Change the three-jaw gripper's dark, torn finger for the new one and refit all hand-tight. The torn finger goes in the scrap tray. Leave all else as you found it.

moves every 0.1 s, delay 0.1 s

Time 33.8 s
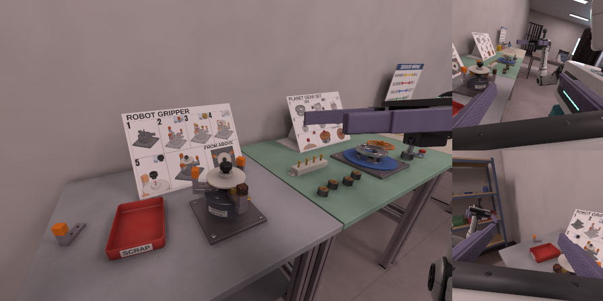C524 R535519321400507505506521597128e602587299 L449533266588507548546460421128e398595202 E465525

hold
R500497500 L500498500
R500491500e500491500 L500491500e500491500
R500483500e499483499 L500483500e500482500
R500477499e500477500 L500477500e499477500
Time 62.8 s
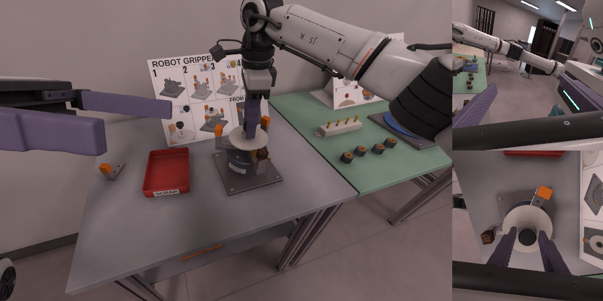C543 R517583353500600500507500600045e567531299 L482530287599507490494460409128e402592263 E499543

R500500500500557500500
R500500500500557500500
R500500500500557500500
R500500500500558500500
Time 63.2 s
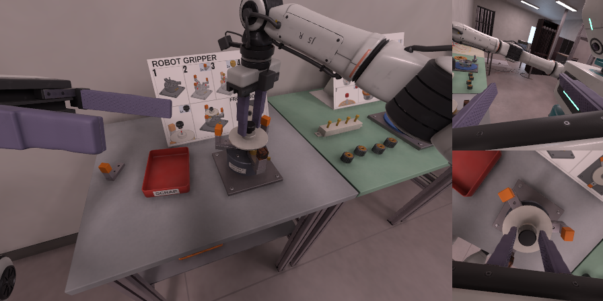C544 R517582354500600500580500560045e567530300 L482528288599507490494460409128e403591263 E499543

R500500500500558500500
R500500500500557500500
R500500500500557500500
R500500500500557500500
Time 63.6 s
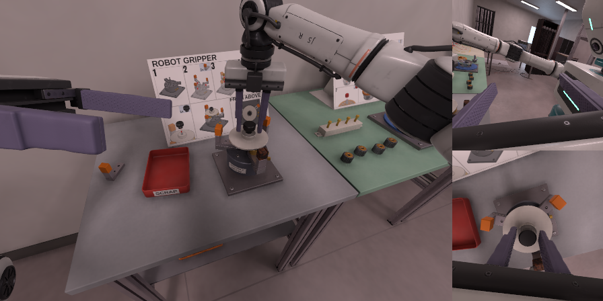C544 R517582354500600500597500478045e567530300 L482528288599507490494460409128e403591263 E499543

R500500500500557500500
R500500500500557500500
R500500500500557500500
R500500500500557500500
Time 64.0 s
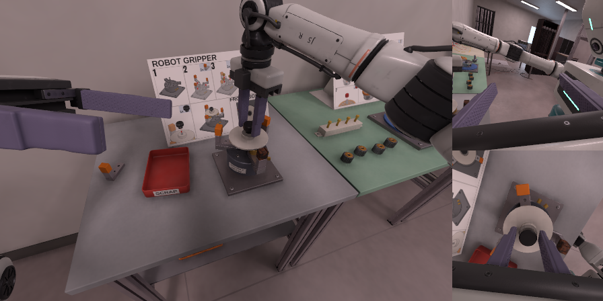C544 R517582354500600500546500411045e567530300 L482528288599507490494460409128e403591263 E499543

R500500500500554500500
R500500500500534500500
hold
hold
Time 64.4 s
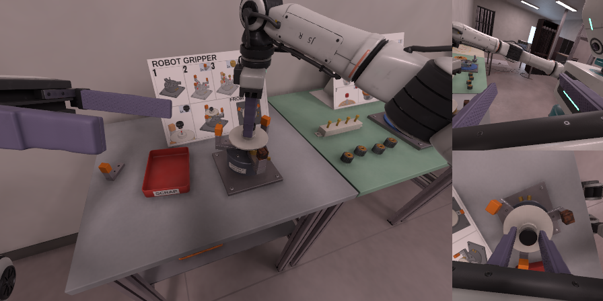C544 R517581354500600500476500403045e567530300 L482528288599507490494460409128e403591263 E499543

R500500500500500500500
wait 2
R501500500500500500460
R501500500500500500460
R500500500500500500460
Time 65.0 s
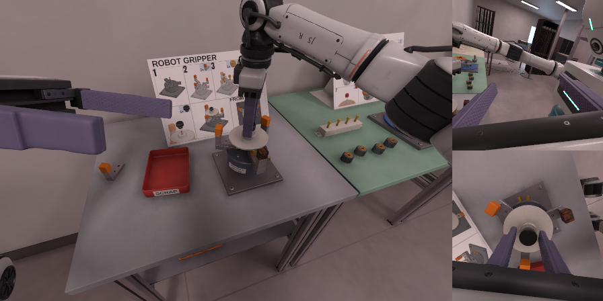C544 R517581354500600500475500403045e567530300 L482528288599507490494460409128e403591263 E499543

hold
R500500500500500500461
R500500501
R500500501500496500500
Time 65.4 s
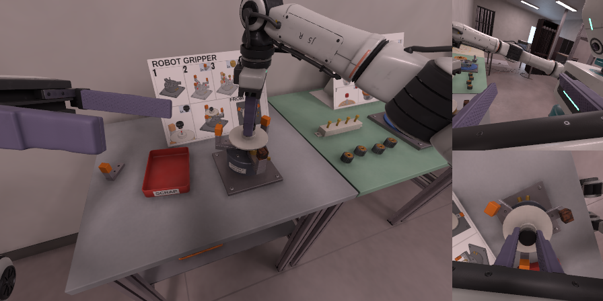C544 R517582354500600500475500403032e567530300 L482528288599507490494460409128e403591263 E499543

R500500501500476500500
R500500501500454500500
R500500501500444500500
R500500501500443500500
